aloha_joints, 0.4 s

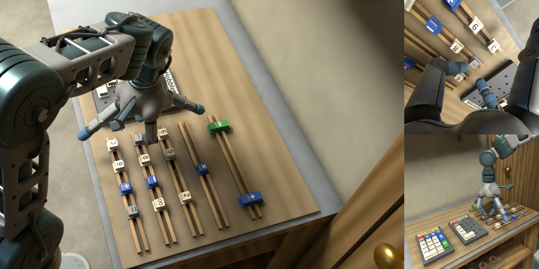R joints 15 -66 8 115 -5 55 -48, 421 236 73, -1 7 -100, -24 97 7, 30, tips 0 -25 158, 124 0 138, 0 25 158, -124 0 138. Torso joints 530. Camera 406 -336 865, 14 56 -82, 99 -10 10
[0.270, -1.157, 0.135, 2.001, -0.094, 0.957, -0.844, 0.19, 0.000, -0.025, 0.158, 0.124, 0.000, 0.138, 0.000, 0.025, 0.158, -0.124, 0.000, 0.138, 0.530]

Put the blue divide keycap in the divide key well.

[0.398, -1.256, -0.057, 2.230, -0.026, 0.960, -0.931, 0.19, 0.000, -0.025, 0.158, 0.124, 0.000, 0.138, 0.000, 0.025, 0.158, -0.123, 0.000, 0.139, 0.530]
